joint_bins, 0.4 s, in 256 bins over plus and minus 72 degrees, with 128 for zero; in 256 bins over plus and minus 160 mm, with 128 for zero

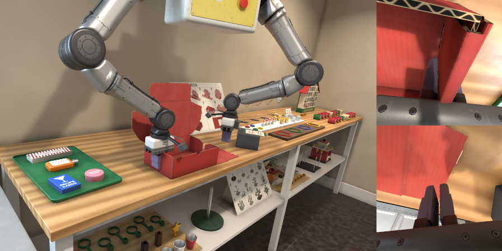R joints -38 30 -39 113 -4 -66 3, 36 -181 927, -1 2 -100, 72 -69 -2, 7. L joints -27 40 -71 102 -17 -58 101, -73 191 889, 0 0 -100, -29 96 0, 9. Torso joints 759. Base. Camera -892 542 1281, 84 -47 -26, -46 -88 11

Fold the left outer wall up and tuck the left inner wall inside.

123 122 145 120 136 137 149 1 128 127 128 126 128 129 128 0 128 128 128 128
